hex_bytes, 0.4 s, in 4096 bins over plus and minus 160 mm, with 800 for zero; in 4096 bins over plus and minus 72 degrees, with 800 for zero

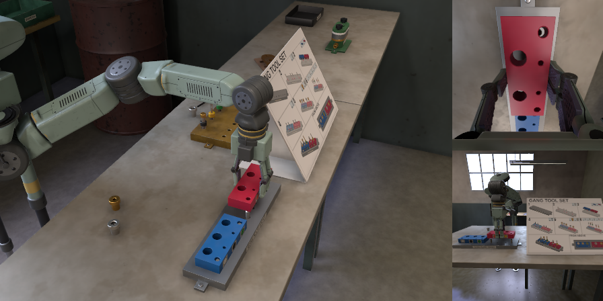R 53 690 866, 0 100 0, 91 0 -41, 58. Base. Camera 767, -1 56 83, 100 1 0

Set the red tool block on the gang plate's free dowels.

7F880489F80080080099D800800800
